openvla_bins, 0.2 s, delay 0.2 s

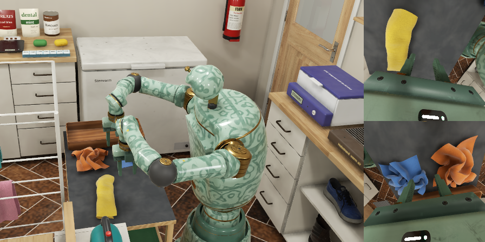R -292 95 1841, -9 86 50, -95 7 -29, 52. L -218 202 1668, -7 86 50, 96 -8 28, 46. Base. Camera 1132, 8 -86 -50

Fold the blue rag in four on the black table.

128 121 147 128 128 128 120 123 120 150 128 128 128 107 128 128 128
